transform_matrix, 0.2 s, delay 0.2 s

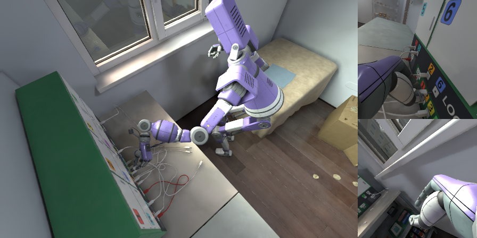R 278 -282 127, 22 91 -36, 97 -24 0, 13, tips 15 27 124, 15 66 125, 6 44 74, -10 41 66. L 495 680 121, 42 64 -64, 84 -55 0, 2, tips 15 -34 125, 16 -57 126, 7 -45 63, -10 -43 56. Base. Camera 135 865 1006, 22 -50 -84, -95 -29 -7
right matrix: 0.088 0.970 0.225 0.278 0.346 -0.241 0.907 -0.282 0.934 -0.002 -0.357 0.127; gripper: 0.013; thumb: 0.015 0.027 0.124; index: 0.015 0.066 0.125; middle: 0.006 0.044 0.074; ring: -0.010 0.041 0.066
left matrix: 0.355 0.835 0.420 0.495 0.534 -0.550 0.642 0.680 0.767 -0.003 -0.641 0.121; gripper: 0.002; thumb: 0.015 -0.034 0.125; index: 0.016 -0.057 0.126; middle: 0.007 -0.045 0.063; ring: -0.010 -0.043 0.056
base: 0.000 0.000 0.000

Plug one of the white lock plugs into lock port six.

right matrix: 0.088 0.970 0.225 0.278 0.346 -0.241 0.907 -0.282 0.934 -0.002 -0.356 0.127; gripper: 0.012; index: 0.015 0.067 0.125; middle: 0.006 0.043 0.074
left matrix: 0.326 0.850 0.412 0.498 0.561 -0.526 0.639 0.683 0.760 0.023 -0.649 0.123; gripper: 0.000; thumb: 0.016 -0.044 0.122; index: 0.017 -0.047 0.123; middle: 0.007 -0.045 0.065; ring: -0.010 -0.043 0.057
